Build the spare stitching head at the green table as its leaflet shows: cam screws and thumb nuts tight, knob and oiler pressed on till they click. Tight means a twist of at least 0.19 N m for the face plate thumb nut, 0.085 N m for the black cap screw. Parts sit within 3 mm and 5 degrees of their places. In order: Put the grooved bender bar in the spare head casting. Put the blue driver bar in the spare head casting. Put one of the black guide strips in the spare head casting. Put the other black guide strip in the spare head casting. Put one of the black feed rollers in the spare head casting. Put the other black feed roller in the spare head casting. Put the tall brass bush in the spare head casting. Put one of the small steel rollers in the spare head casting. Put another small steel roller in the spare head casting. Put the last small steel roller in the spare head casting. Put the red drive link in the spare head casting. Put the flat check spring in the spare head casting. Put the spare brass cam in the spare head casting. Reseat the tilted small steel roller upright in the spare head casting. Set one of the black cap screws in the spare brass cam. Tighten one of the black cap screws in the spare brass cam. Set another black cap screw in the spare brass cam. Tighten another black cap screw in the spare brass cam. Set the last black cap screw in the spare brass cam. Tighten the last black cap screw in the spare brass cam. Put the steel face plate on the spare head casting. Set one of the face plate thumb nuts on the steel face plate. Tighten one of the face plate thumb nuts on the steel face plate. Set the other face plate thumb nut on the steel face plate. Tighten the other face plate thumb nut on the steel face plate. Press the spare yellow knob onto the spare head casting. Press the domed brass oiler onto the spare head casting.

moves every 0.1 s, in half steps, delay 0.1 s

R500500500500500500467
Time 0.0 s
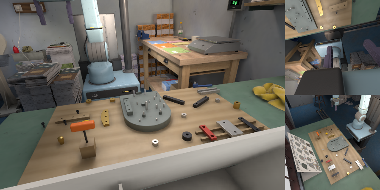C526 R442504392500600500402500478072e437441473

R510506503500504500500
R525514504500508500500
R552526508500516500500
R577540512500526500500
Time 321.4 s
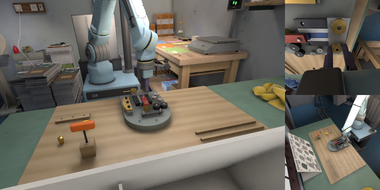C526 R502571404500600500466500594022e473456444

R488500501500610500500
R490500502500598500500
R492500503500580500500
R495500502500552500500
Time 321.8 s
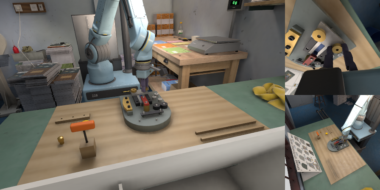C526 R500572404500600500544500590022e478456448

hold
hold
R500500500500500500510
R500500500500500500507
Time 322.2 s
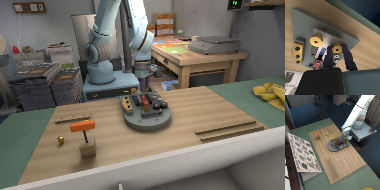C526 R499572404500600500564500577022e479456450

hold
hold
hold
R501500498500482500500
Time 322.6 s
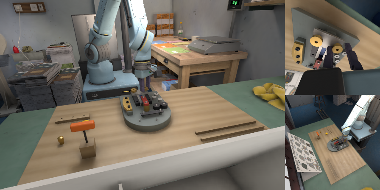C526 R499572404500600500564500577029e479456450

R501500494500454500500
R504500491500428500500
R510500494500406500500
R514500498502394501500
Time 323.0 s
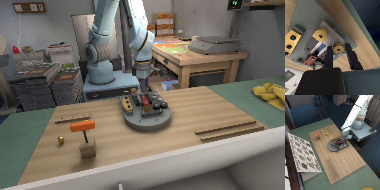C526 R500572403500600500528500596029e477456447

R513500502502390501500
R513500504500390500500
R513500506500388500500
R512500508500390500500e473500478
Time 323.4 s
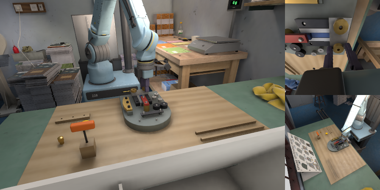C526 R503571403500600500447500585029e473456443

R508502511500392500500
R504500513501390498500
R504500515500390500500
R500500513500390500500
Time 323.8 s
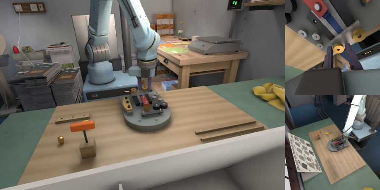C526 R504572406500600500402500518029e468456439

R498500513500390500500
R494500513500390500500
R492500512500390500500
R491500509500390500500
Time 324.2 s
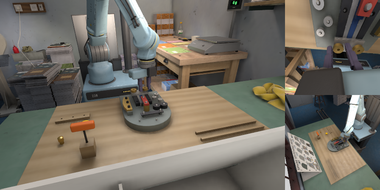C526 R503572409500600500421500439029e462456435

R489500508500390500500
R488500505500392500500
R486500502500390500500
R485500499500390500500
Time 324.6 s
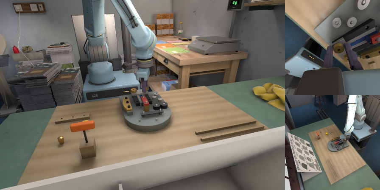C526 R501572410500600500491500400029e456456432

R486500497500390500500
R487500494501390498500
R489500490501390498500e460516464
R492500489500392500500e462518463
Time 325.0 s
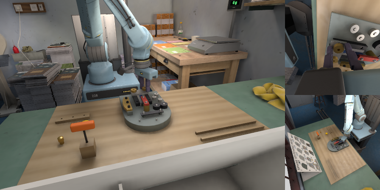C526 R498571409500600500569500427029e449458426

R495502488500394500500e469520469
R497502487500402500500e473520473
R501500489500420500500e480516477
R504500493500446500500e487512482
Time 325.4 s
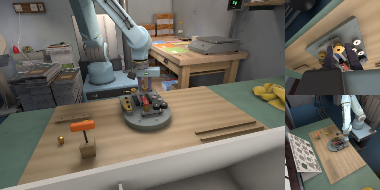C526 R497572407500600500600500495029e442462419

R502500496500476500500
R500500500
hold
hold
R500500500500500500471
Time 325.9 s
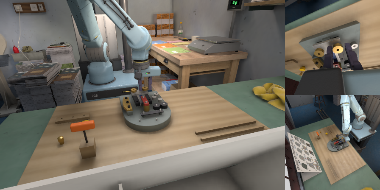C526 R498572406500600500599500512029e440464417

hold
hold
hold
hold
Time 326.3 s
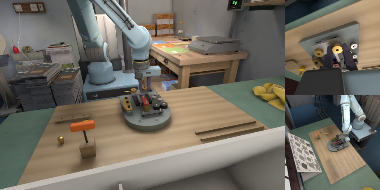C526 R498572406500600500599500512022e440464417

hold
R499500502500516500500
R500500504500544500500
R501500507500570500500
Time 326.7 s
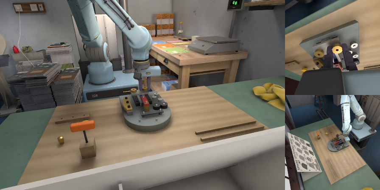C526 R498572406500600500600500503022e441464418

R502500510500590500500
R504500509500602500500
R506500510500608500500
R507500508500610500500
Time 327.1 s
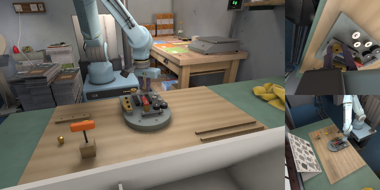C526 R499572408500600500579500438022e446460423

R508500506500610500500
R509500504500610500500
R510500503500608500500
R511500501500610500500
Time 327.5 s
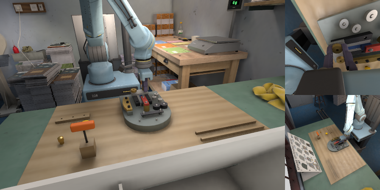C526 R501572409500600500507500400022e453457429

R510500498502610501500
R509500496502610501500
R507500495500610500500
R505500494500610500500
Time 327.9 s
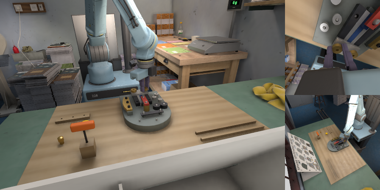C526 R503572408500600500431500428022e460456434

R504500491502610501500
R502500492502610501500e520500510
R500500491500610500500
R498500490500610500500
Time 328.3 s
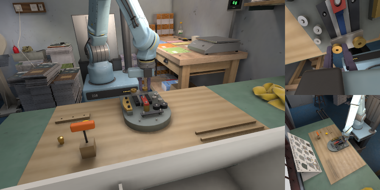C526 R503572406500600500400500503022e465456437

R496500491500610500500
R495500493500610500500
R492500494500610500500
R491500496500610500500
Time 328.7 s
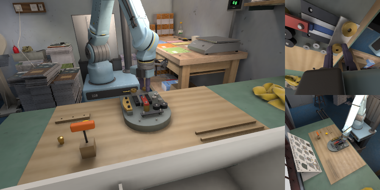C526 R503572404500600500435500576022e470456441

R490500497500610500500
R489500499500610500500
R490500502500610500500
R492500503500602500500
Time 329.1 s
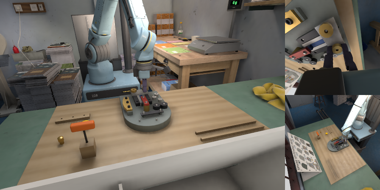C526 R500572404500600500513500599022e475456446

R494500504500584500500e513500515
R496500503500558500500
R499500502500526500500
R500500500500506500500
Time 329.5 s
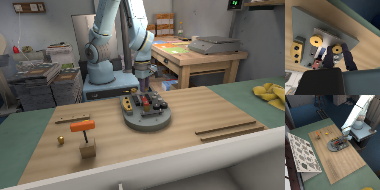C526 R499572404500600500562500578022e479456449

hold
hold
R500500500500500500510
R500500500500500500507
hold
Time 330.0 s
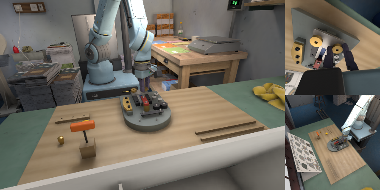C526 R499572404500600500563500577028e479456449

hold
R501500498500486500500
R503500495500460500500
R504500491500432500500
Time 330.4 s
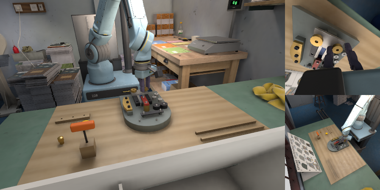C526 R499572404500600500557500582029e479456449

R508500493500408500500
R511500496500396500500
R513500500500390500500
R513500504502388501500
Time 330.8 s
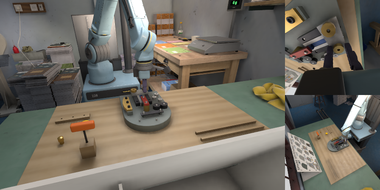C526 R501572403500600500490500599029e475456445

R513500506502388501500
R512500508500392500500
R508500511500390500500
R506500514500388500500
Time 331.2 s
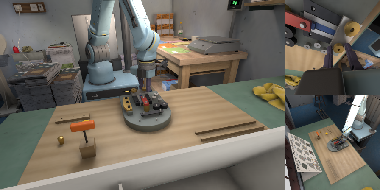C526 R504572404500600500419500558029e471456441

R504500513500390500500
R500500513500390500500
R497500514500388500500e469500478
R496500513500390500500
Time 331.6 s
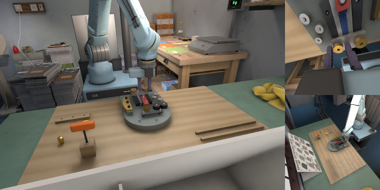C526 R504572407500600500402500478029e466456438

R492500512500390500500
R490500511500390500500
R487502507500390500500
R488502505500392500500
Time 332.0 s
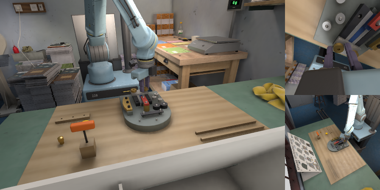C526 R502572410500600500451500413029e459456433

R487500503500390500500
R487498498500390500500
R487500496500390500500
R487500494500390500500
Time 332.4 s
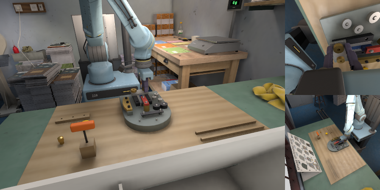C526 R500572410500600500532500405029e453457429

R488500492500388500500
R492500489500390500500
R493500487500392500500
R497500487500402500500
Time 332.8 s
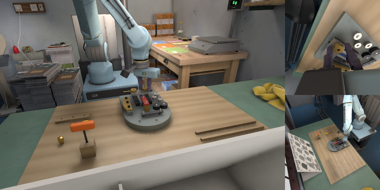C526 R498572408500600500592500461029e445460423

R501500489502418501500
R504502493502440501500e481518475
R502500496500468500500
hold
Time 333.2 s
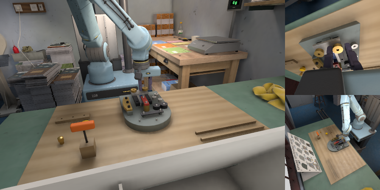C526 R498572406500600500599500515029e441464417

hold
hold
R500500500500502500471
hold
hold
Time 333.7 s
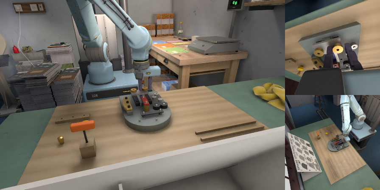C526 R498572406500600500599501516029e440464417

hold
hold
hold
R497500501500510500500
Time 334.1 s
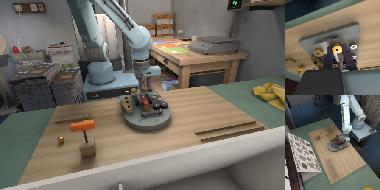C526 R498572406500600500599500516022e440464417

R498500504500536500500
R501502507500564500500
R503502508500586500500
R503502508500600500500
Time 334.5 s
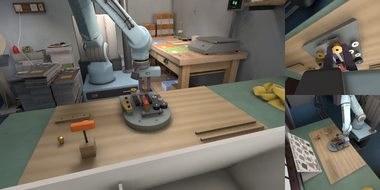C526 R498572407500600500599500490022e442463419

R504502509500606500500
R507502508500610500500
R508502506500610500500
R509502504500610500500
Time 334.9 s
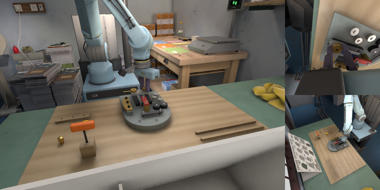C526 R499572409500600500563500423022e449459425

R510502503500610500500
R511502501502610501500
R510502498502608501500
R509502496502610501500
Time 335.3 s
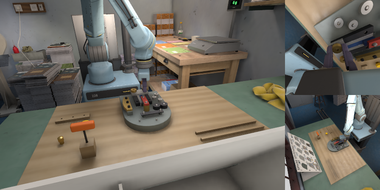C526 R501572409500600500486500401022e456457431

R507502495502608501500e525498513
R508502493502608501500e525500513
R504502491502610501500e526500515
R503502490502610501500e526500515
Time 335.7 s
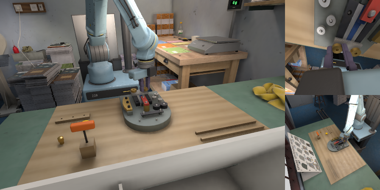C526 R503572408500600500417500444022e462456435

R501502489502608501500e524500514
R498502490500610500500e522500513
R496502489499610502500
R496502491501612503500
